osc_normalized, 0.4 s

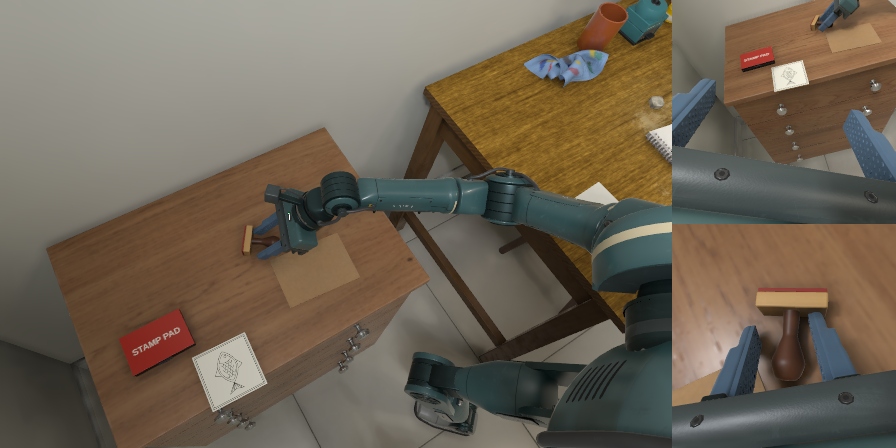R 596 -249 19, 61 30 -73, 44 -90 1, 42. L 368 226 278, 58 -69 -43, -81 -44 -39, 110. Camera 420 73 846, 5 -44 -90, -97 -25 6

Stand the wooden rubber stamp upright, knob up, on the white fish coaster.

[-0.067, -0.026, 0.005, -0.001, 0.002, 0.005, 0.23, 0.000, 0.000, 0.000, 0.000, 0.000, 0.000, -1.00]
